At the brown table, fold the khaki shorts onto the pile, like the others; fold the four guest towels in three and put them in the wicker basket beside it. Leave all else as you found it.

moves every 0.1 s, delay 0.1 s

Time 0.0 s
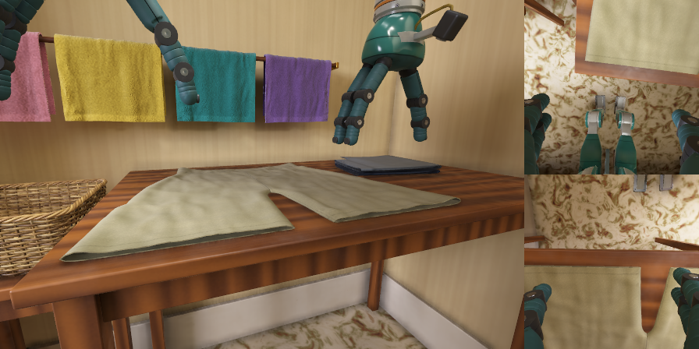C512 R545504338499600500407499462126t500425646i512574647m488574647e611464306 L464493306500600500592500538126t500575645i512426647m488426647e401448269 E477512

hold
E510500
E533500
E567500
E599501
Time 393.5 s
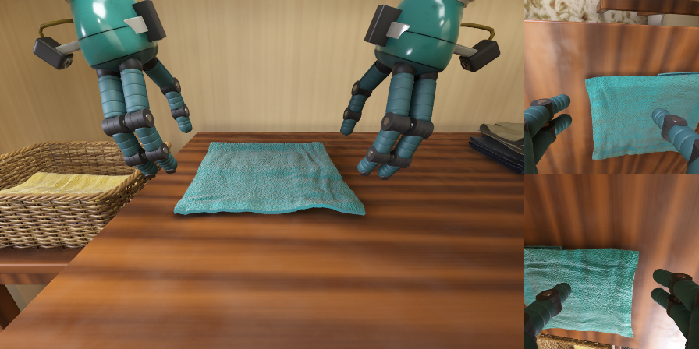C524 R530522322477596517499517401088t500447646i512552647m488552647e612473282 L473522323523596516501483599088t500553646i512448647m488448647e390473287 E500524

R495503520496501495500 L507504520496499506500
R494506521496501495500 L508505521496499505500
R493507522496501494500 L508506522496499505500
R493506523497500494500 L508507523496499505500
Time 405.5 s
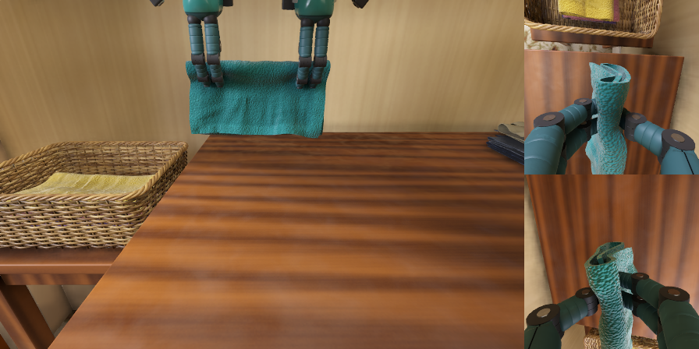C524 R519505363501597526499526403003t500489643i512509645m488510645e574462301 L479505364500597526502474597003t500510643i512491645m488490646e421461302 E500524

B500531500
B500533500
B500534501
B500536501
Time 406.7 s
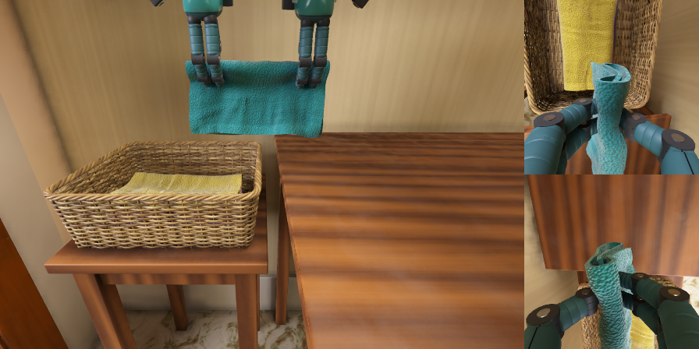C524 R519505363501597526499526403003t500489643i512509645m488510645e576462301 L479505364500597526502474597003t500510643i512491645m488490646e423461302 E500524

B500537500
B500536500
B500534500
B500532501
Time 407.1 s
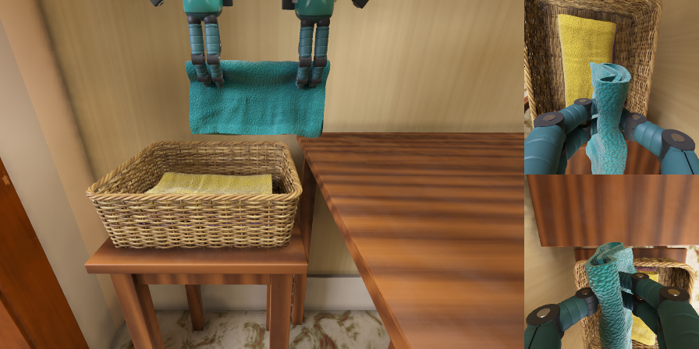C524 R519505363501597526499526403003t500489643i512509645m488510645e574462301 L479505364500597526502474597003t500510643i512491645m488490646e421461302 E500524

B499530501
B499529500
B500526500
B500523500
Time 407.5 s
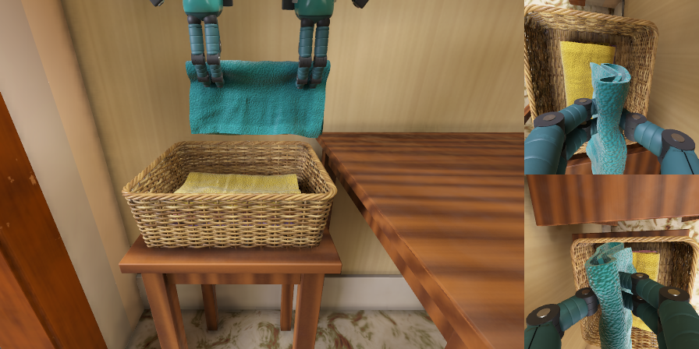C524 R519505363501597526499526403003t500489643i512509645m488510645e576462301 L479505364500597526502474597003t500510643i512491645m488490646e423461302 E500524

R501500501 B500521500
B500518500
B500515500
B500511500
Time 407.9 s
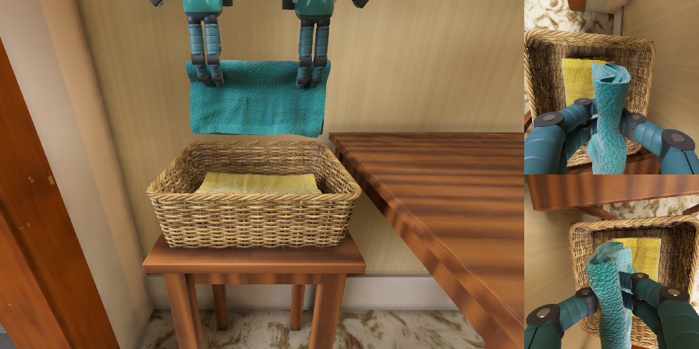C524 R519505363501597526499526403003t500489643i512509645m488510645e576462301 L479505364500597526502474597003t500510643i512491645m488490646e423461302 E500524

B500508500
B500505500
hold
hold
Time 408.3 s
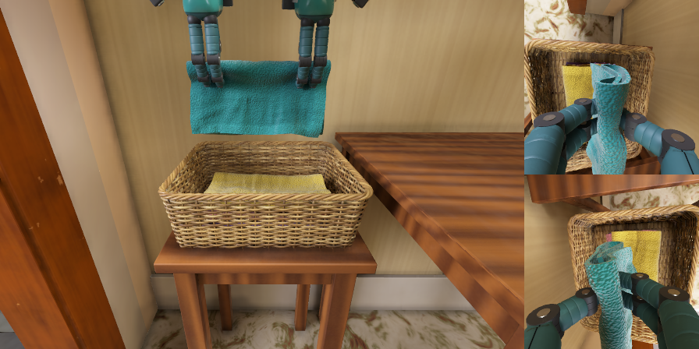C524 R519505363501597526499526403003t500489643i512509645m488510645e576462301 L479505364500597526502474597003t500510643i512491645m488490646e423461302 E500524

hold
hold
hold
hold
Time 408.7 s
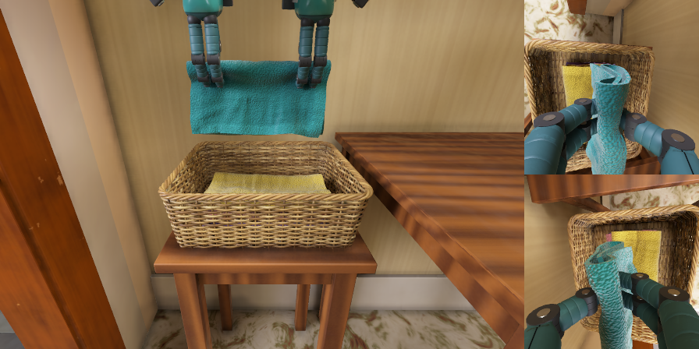C524 R519505363501597526499526403003t500489643i512509645m488510645e575462301 L479505364500597526502474597003t500510643i512491645m488490646e422461302 E500524

hold
R501503502501500500500 L501503502501500500500
R502506505503500500500 L502506505503500500500
R503508507504500500500 L503508508504500500500
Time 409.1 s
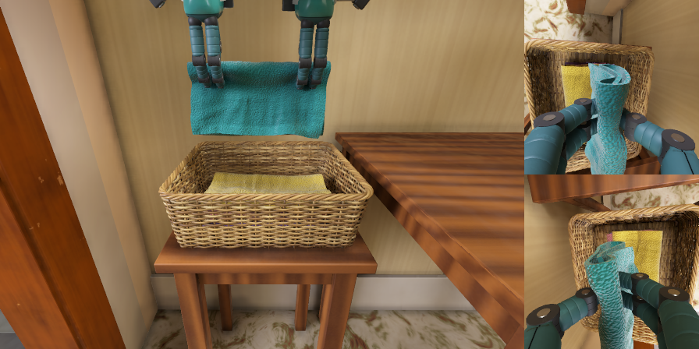C524 R519506364501596527499527404003t500489643i512509645m488510645e576462301 L480506365500596527501473596003t500510643i512491645m488490646e423461302 E500524

R504509509504500500500 L503509509504500500500
R505512510505500500500 L503511510505500500500
R504513511505500500500 L503512510505500500500
R504513511505500500500 L504512511505500500500
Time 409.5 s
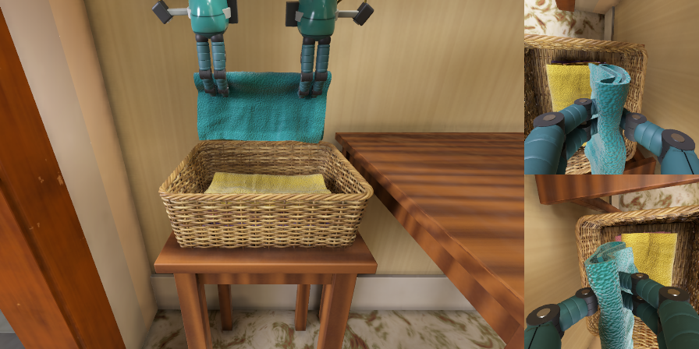C524 R521511368501594533499533406003t500489643i512509645m488510645e577464301 L481511369500594533502467594003t500510643i512491645m488490646e424464303 E500524

R504513511505500500500 L504513511505500500500
R504514511505500500500 L503514510505500500500
R503513511505500500500 L502514510505500500500
R502514510504500500500 L501513510504500500500
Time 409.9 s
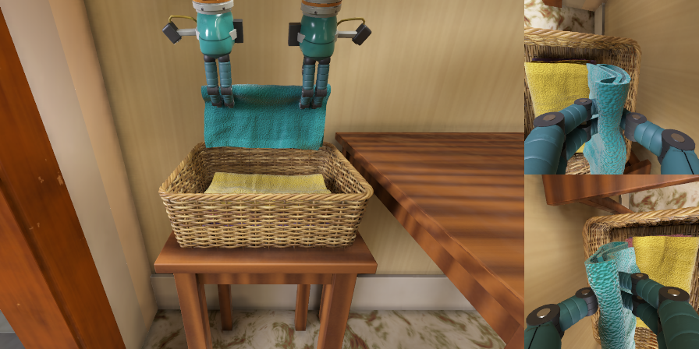C524 R522516373501592540499540408003t500489643i512509645m488510645e578468300 L483516373500592540502460592003t500510643i512491645m488490646e425467303 E500524

R501514509503500500500 L500513510504500500500
R500514509503500500500 L500515510503500500500
R500515509503500500500 L500516510503500499500
R501516510503500500500 L500515509
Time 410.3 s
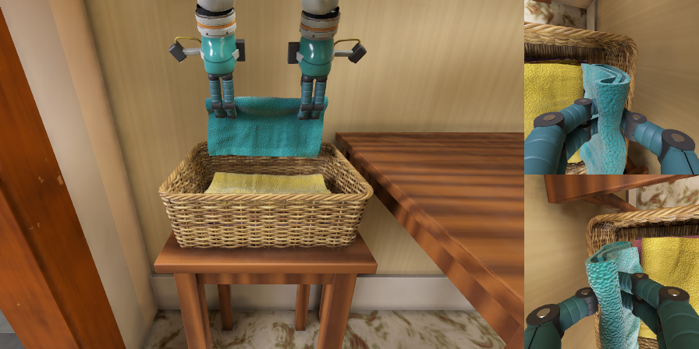C524 R522522377501590544499544410003t500489643i512509645m488510645e577471300 L483523378500590544502456590003t500510643i512491645m488490646e427471303 E500524

R500516509 L500515508502500500500
R500515506502500500500 L500515506
R500514503 L499514504502500500500
R501513500 L500512500501500500500
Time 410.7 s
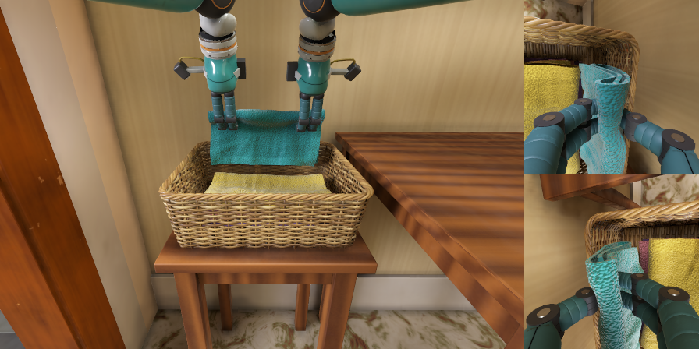C524 R523529381501588547499547412003t500489643i512509645m488510645e576475300 L483529381500589546502454589003t500510643i512491645m488490646e428474303 E500524

R501511496 L500512496
R500510492 L500511492
R500510490499500500500 L500509490499500500500
R500509488 L499509488
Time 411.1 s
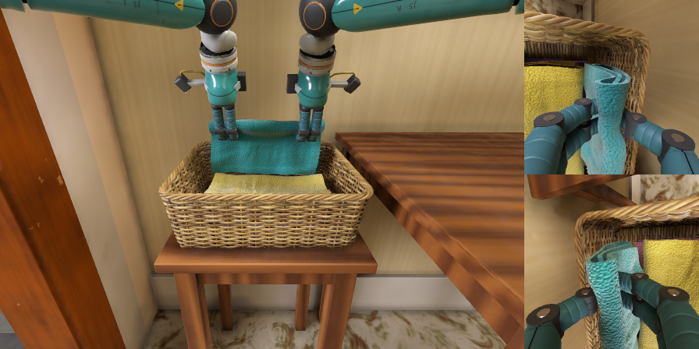C524 R523534378501588547499547412003t500489643i512509645m488510645e577478300 L483534379500588547502453588003t500510643i512491645m488490646e427477303 E500524

R500509487499500500500 L499510487499500500500
R500510486498500500500 L500510487499500500500
R500510486 L500509487498500500500
R500510486498500500500 L500510485
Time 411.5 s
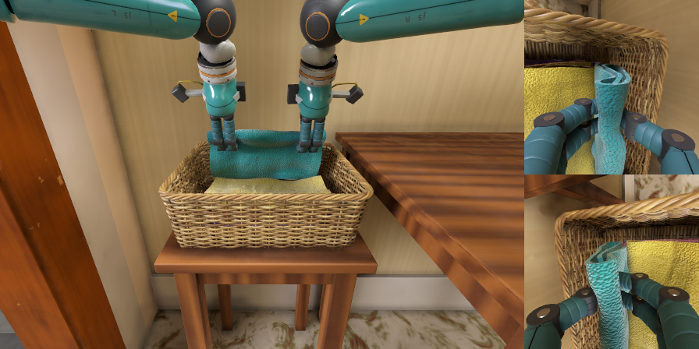C524 R523538373501589545499545411003t500489643i512509645m488510645e579480299 L483538374500589545502455589003t500510643i512491645m488490646e424479302 E500524

R500510485498500500500 L499510484498500500500
R500510484498500500500 L500509484497500500500
R500510484497500500500 L500509485
R500509485497500500500 L500509485498500500500
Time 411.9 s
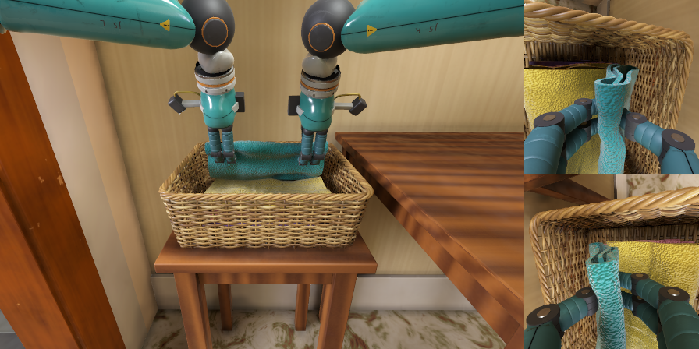C524 R522542367501590543499543410003t500489643i512509645m488510645e582482298 L483542368500591542502458591003t500510643i512491645m488490646e421481301 E500524

R500508486498500500500 L499508486497500500500
R500507488498500500500 L500507488497500500500
R500506489497500500500m500484493 L500507489497500500500
R500505489497500500500 L500506489497500500500
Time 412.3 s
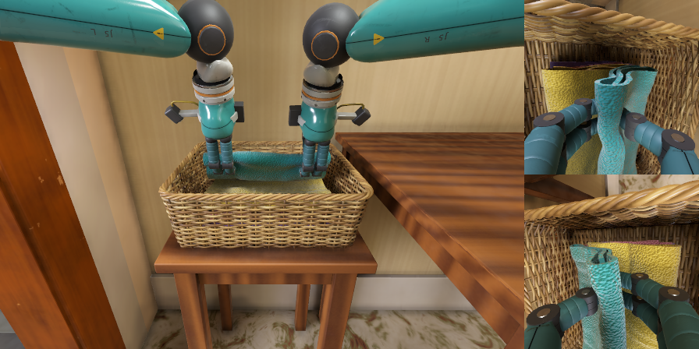C524 R522546360501592539499539408003t500489643i512509645m488510645e584484297 L483546361500592539502461592003t500510643i512491645m488490646e419483300 E500524

R500505490497500500500 L500505489497500500500
R500505491496500500500 L500505490497500500500
R500505491 L500504492497500500500
R500504493498500500500 L500503494497500500500m500518491
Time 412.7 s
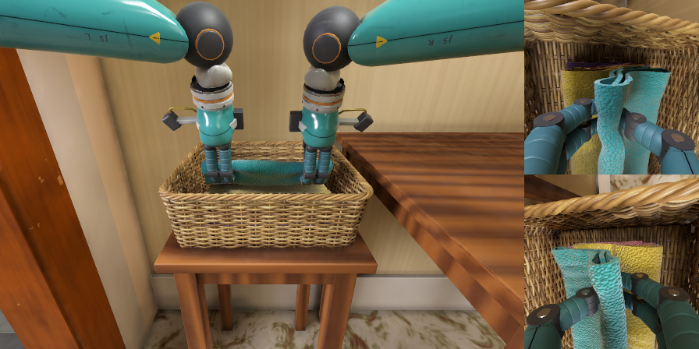C524 R522548356501594535499535406003t500489643i512509645m488510645e585484296 L483548356500594535502465594003t500510643i512491645m488490646e418484299 E500524

R500503495498500500500 L500502495
R500501497t500519490 L500502497
hold
hold
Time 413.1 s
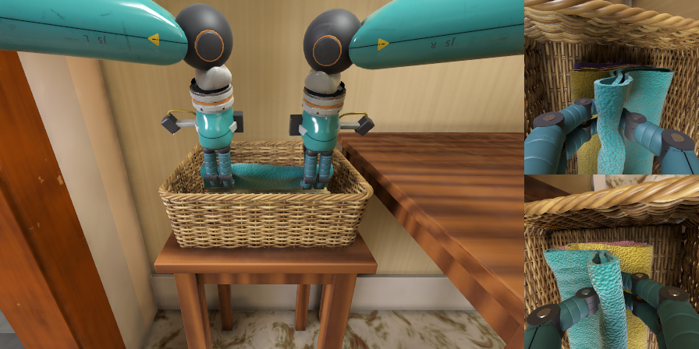C524 R522549354501594533499533406003t500489643i512509645m488510645e586485296 L483549355500594533502467594003t500510643i512491645m488490646e418485299 E500524

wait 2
Rt500514493i500489495m500488495 Lt500486492i500512494m500514493
Rt500497499i500505499m500504499 L500499499t500503499i500496499m500497498
R500499499t500479502i500521501m500521501 Lt500521502i500479501m500480500
Rt500474502i500524501m500524501 L500499499t500526503i500476502m500477501
R500499499499500500500t500475502i500524501m500523501 L500500499499500500500t500525502i500476501m500476501
R500499499t500488501i500512500m500512500 L500500498t500512500i500488500m500488500
